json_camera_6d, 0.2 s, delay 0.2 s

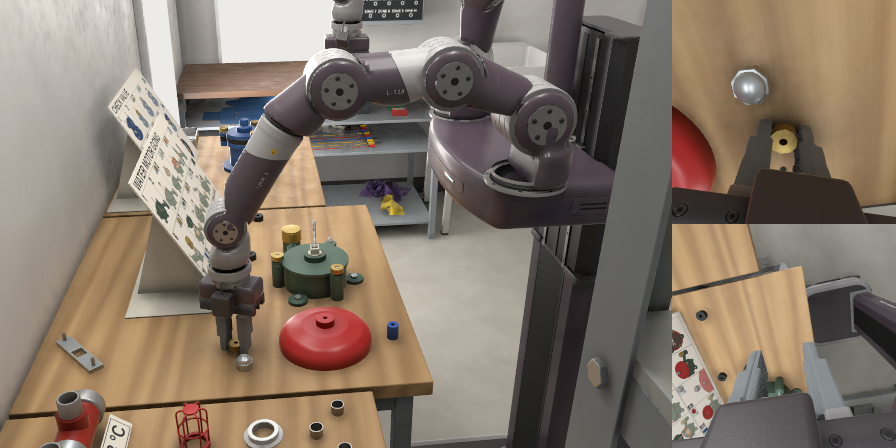R 23 -297 1511, 1 90 44, 100 -4 7, 35. L -170 200 1144, 1 90 43, -96 -11 24, 24. Base. Camera 1545, -1 -90 -43
{"right": {"position": [0.023, -0.297, 1.511], "rotation": [-0.086, -0.438, 0.895, 0.996, -0.044, 0.074], "gripper": 0.035}, "left": {"position": [-0.170, 0.200, 1.144], "rotation": [-0.268, 0.417, -0.869, -0.963, -0.110, 0.245], "gripper": 0.024}, "base": [0.000, 0.000, 0.000]}

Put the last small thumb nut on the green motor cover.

{"right": {"position": [0.023, -0.297, 1.511], "rotation": [-0.086, -0.438, 0.895, 0.996, -0.044, 0.074], "gripper": 0.035}, "left": {"position": [-0.148, 0.174, 1.135], "rotation": [-0.251, 0.419, -0.873, -0.968, -0.102, 0.230], "gripper": 0.000}, "base": [0.000, 0.000, 0.000]}
